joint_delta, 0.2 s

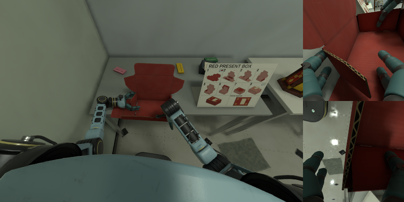R joints 9 7 -42 104 -6 -106 25, 391 -92 813, 19 -22 -96, 95 27 13, 112, tips 19 -63 131, 19 65 130, -19 54 134, -19 -63 131. L joints 7 6 17 69 79 -84 -21, 485 168 819, 35 -90 -27, -93 -32 -18, 91, tips 19 53 131, 19 -54 131, -19 -53 131, -19 55 131. Torso joints 746. Base. Head 8 58. Camera 117 9 1432, 53 7 -85, 14 -99 0

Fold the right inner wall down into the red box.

R521487464470446467520484t500501500i500486504m500508498r500501500 L497499500492496510466498t500499500i500502501m500501500r500505499 T499 B500500500
